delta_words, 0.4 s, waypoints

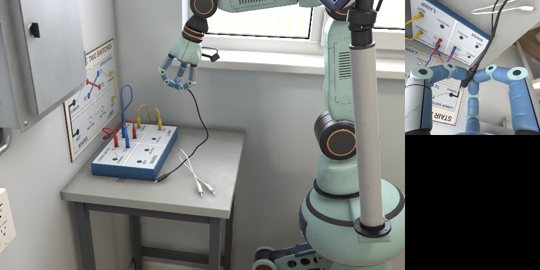R -78 392 1152, -34 94 3, -16 -3 -99, 7, tips 0 -17 132, 9 5 130, -6 5 131. Base. Camera 1465, 1 43 90, 100 -1 0

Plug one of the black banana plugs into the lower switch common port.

R up 60 away 20 tipnear 3 cw 11 tipleft 4 close 7t500509494i499495498m502490495
